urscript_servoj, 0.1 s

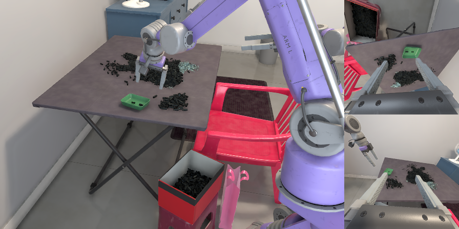R joints 13 10 149 80 49 86, 455 -111 967, 78 58 -24, 61 -79 11, 80. L joints 10 29 125 16 60 -61, 577 237 834, 42 -14 -90, 68 71 20, 80. Torso joints 286. Camera -298 734 1328, 70 -48 -53, -55 -83 3
servoj([0.2238, 0.1682, 2.5977, 1.4010, 0.8494, 1.4926]) # right
rq_move(0) # right
servoj([0.1802, 0.5049, 2.1769, 0.2770, 1.0460, -1.0694]) # left
rq_move(0) # left
set_torso([0.286])

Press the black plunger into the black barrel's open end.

servoj([0.2244, 0.1688, 2.5980, 1.4017, 0.8504, 1.4922]) # right
servoj([0.1314, 0.5700, 2.1451, 0.1669, 1.0620, -1.2839]) # left
